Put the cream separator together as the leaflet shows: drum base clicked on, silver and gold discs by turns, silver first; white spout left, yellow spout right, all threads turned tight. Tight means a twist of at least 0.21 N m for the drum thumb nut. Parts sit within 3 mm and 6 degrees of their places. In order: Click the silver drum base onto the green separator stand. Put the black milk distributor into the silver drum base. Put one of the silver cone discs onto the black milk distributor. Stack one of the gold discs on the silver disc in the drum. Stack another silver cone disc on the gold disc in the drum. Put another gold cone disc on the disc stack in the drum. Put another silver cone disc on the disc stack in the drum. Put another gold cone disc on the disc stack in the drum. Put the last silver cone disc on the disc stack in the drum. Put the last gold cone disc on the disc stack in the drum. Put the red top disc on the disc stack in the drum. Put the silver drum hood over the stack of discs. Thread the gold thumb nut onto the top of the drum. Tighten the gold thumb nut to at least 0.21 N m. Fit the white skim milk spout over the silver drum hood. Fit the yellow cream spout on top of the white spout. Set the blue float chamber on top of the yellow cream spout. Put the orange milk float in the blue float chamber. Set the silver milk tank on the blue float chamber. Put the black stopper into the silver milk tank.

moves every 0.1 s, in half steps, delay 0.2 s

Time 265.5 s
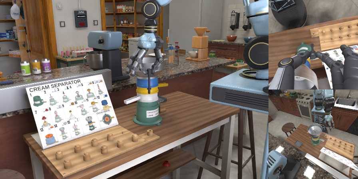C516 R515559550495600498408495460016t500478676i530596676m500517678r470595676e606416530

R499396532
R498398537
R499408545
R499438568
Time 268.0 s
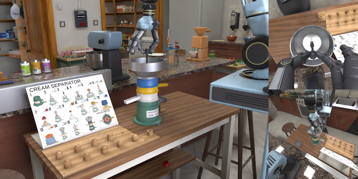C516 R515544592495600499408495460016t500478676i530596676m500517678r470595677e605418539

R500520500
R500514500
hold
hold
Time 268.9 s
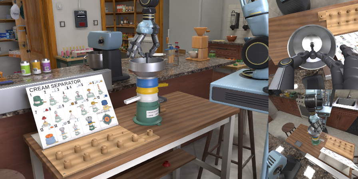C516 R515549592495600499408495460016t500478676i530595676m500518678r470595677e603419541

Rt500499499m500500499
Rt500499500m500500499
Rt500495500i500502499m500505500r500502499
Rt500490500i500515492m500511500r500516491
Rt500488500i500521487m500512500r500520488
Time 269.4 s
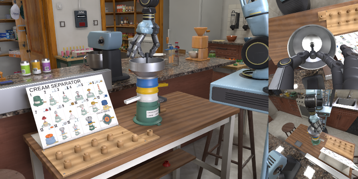C516 R515549592495600499408495460021t500476676i530596676m500520678r470595677e603419541

Rt500492500i500519487r500520487
Rt500497500i500514489r500515490
Ri500510492r500510492
Rr500507494
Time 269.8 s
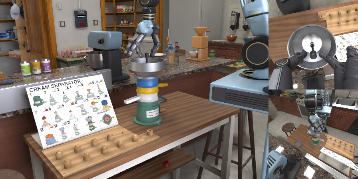C516 R515549592495600499408495460040t500467676i530612668m500530678r470610668e603419541

Ri500503497
R502492499i500501499r500503498
R502476499
R500456500
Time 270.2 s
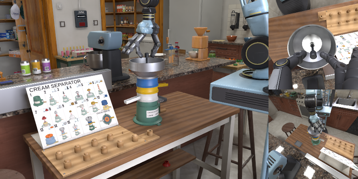C516 R515549592495600499408495460044t500465676i530624658m500532678r470622658e603419541

R500438500
R500428500
R500424500
R502434499
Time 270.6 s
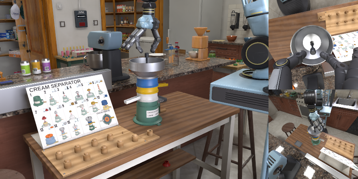C516 R515540592495600499408495460044t500465676i530625657m500532678r470625657e606418538

R500450500
R500470500
R500488500
hold
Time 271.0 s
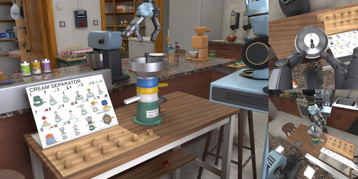C516 R515527592495600499408495460044t500465676i530625657m500533678r470625657e610416534

hold
hold
hold
hold
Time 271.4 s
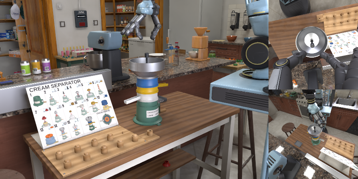C516 R515525592495600499408495460044t500465676i530625657m500533678r470625657e611416534

hold
hold
hold
hold
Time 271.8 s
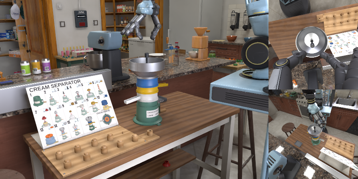C516 R515525592495600499408495460044t500465676i530625657m500533678r470625657e611416534

hold
hold
hold
hold
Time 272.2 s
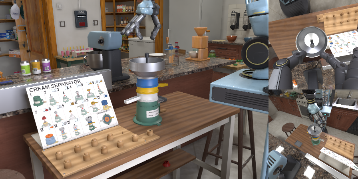C516 R515525592495600499408495460044t500465676i530625657m500533678r470625657e611416534

done
